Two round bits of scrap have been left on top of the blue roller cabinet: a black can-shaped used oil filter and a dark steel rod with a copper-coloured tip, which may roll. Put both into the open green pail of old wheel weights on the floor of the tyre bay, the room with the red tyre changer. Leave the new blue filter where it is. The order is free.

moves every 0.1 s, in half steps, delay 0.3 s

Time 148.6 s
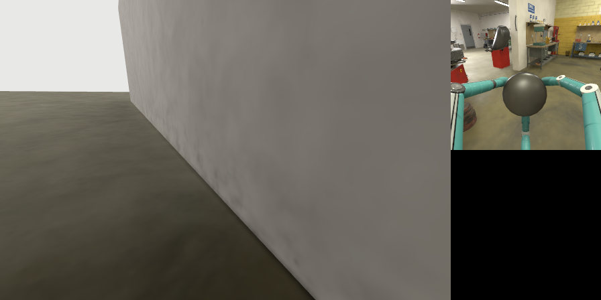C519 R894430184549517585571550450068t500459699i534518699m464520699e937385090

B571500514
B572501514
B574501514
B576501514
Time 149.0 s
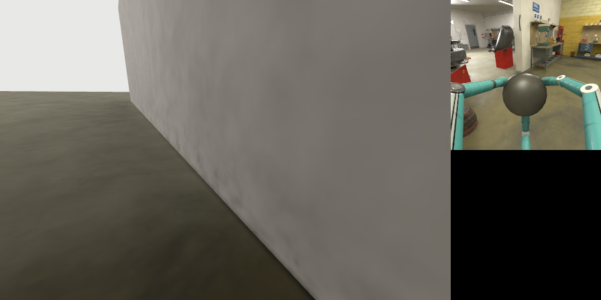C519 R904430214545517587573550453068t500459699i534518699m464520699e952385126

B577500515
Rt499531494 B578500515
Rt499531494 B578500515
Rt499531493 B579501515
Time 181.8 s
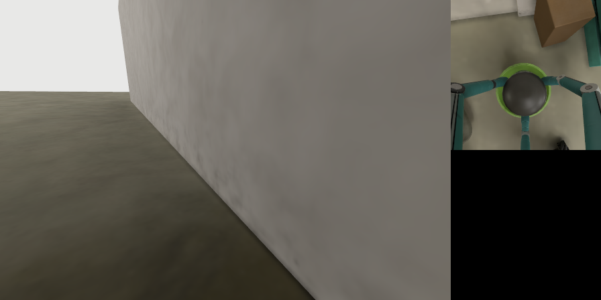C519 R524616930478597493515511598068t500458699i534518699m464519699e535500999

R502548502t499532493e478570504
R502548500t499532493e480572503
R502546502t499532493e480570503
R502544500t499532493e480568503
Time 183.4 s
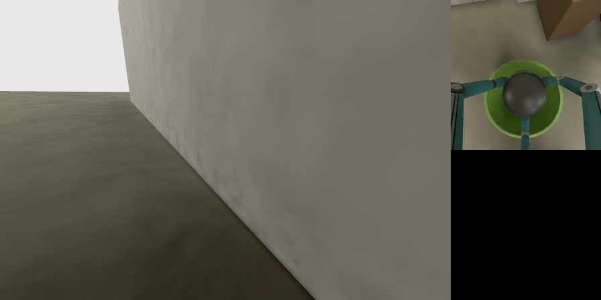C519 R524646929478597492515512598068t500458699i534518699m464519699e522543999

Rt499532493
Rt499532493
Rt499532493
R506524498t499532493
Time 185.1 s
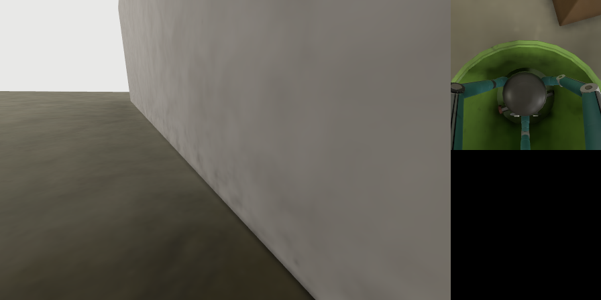C519 R525690928477597492514512598068t500458699i534518699m464519699e539564999

R500542502t499532493
R502536502t499532493
R502524502t499532493
R502510500t499532493
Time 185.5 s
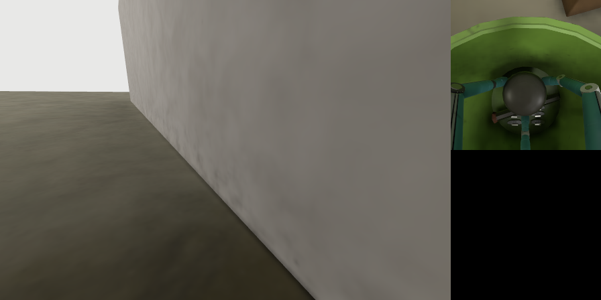C519 R524700928477597491514512598068t500458699i534518699m464519699e545569999

Rt499532492i475483492
Rt499532492m537470485
Rt499532492
Rt499532492m538469485
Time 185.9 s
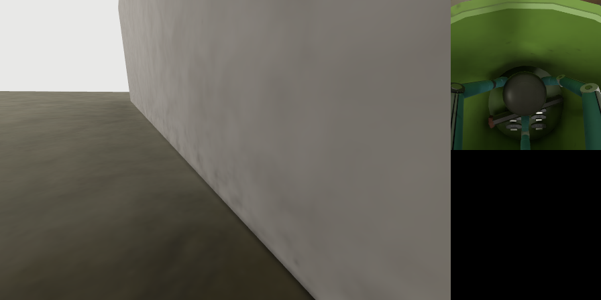C519 R524704928477597491514512598068t500458699i534518699m464519699e550572999

R502498502t499520496i484489496m524481493
Rt500503500i497498500m504497500
Rt500499500i501500500m499500500
Rt500499500i501501500m499500500
Rt500499500i501501500m498501500
Rt500499500i502502500m498501500
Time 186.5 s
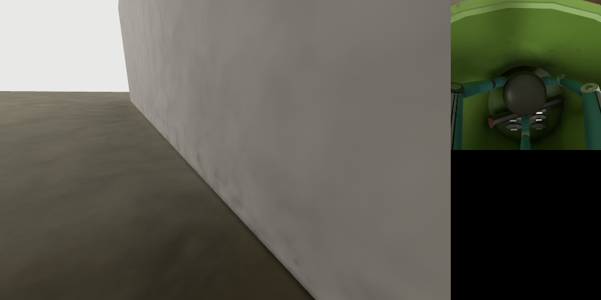C519 R525704928477597491514512598069t500457698i535518699m464520699e550572999

Rt500494500i507505500m494503500
Rt500494500i506505500m495503500
R500496500t500496500
Rt500501501m499501501
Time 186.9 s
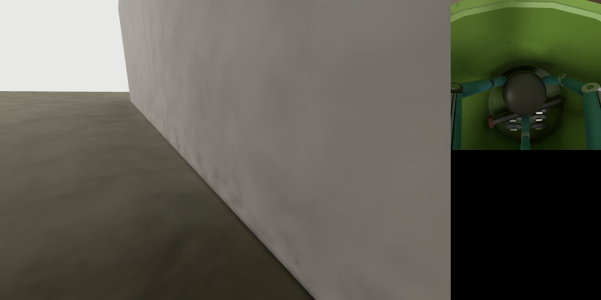C519 R525705928477597491514512598074t500455699i537519699m462521699e550572999

R500490500m500501501
R502478500i500501500
R502462502
R504448502
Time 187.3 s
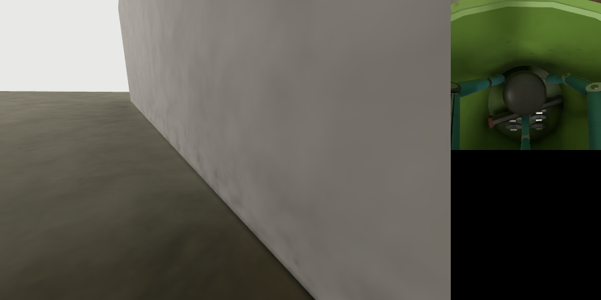C519 R525704928477597491514512598086t500451700i543524699m457524700e550572999

R504434504
R506414502
R506394504e438450532
R506378504
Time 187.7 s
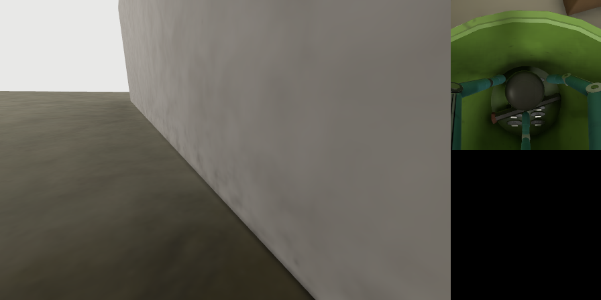C519 R525699928477597491514513598086t500451700i543525699m457525700e546570999

R508368503
R510364503
R508360503
R508360503
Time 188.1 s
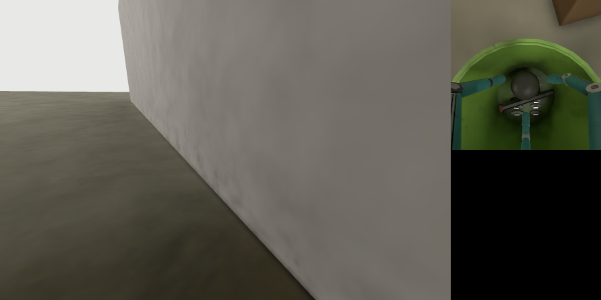C519 R526682928477597491514513598086t500451700i543525699m457525700e536562999

R508360503
R508362503
R508378503
R506420504
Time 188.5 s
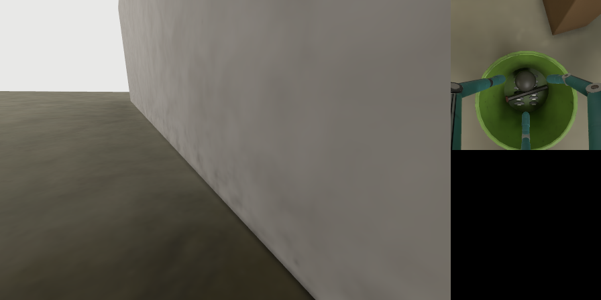C519 R527656929477597490514513598086t500451700i543525699m457525700e525550999

R504460502
hold
hold
hold
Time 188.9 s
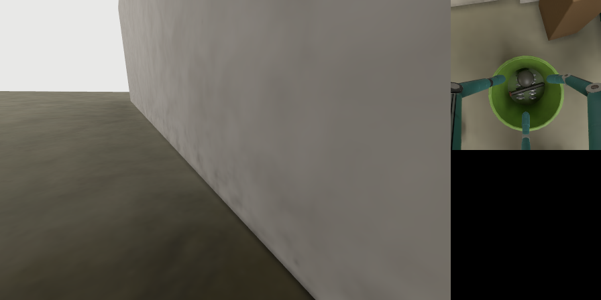C519 R528641929477597491514513598086t500451700i543525699m457525700e522543999

hold
hold
hold
hold
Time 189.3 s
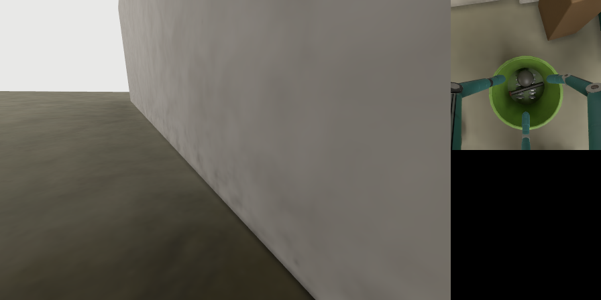C519 R528640929477597491514512598086t500451700i543525699m457525700e521543999

hold
hold
hold
hold
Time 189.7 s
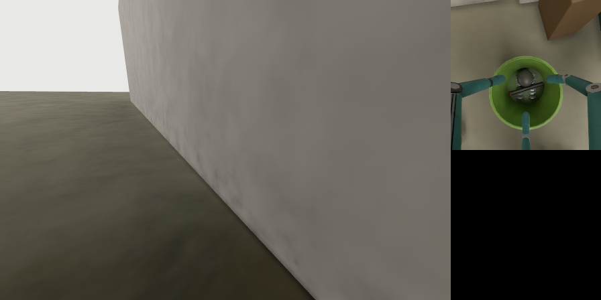C519 R528641929477597491514512598086t500451700i543525699m457525700e521543999

hold
hold
hold
hold
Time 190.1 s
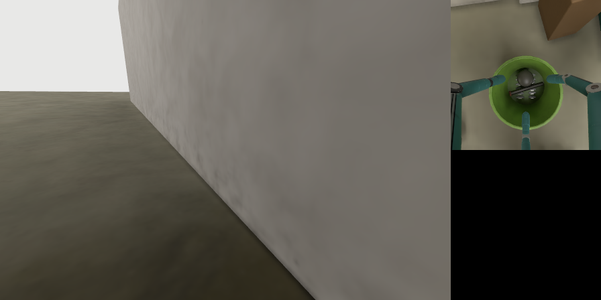C519 R528641929477597491514512598086t500451700i543525699m457525700e521543999

done
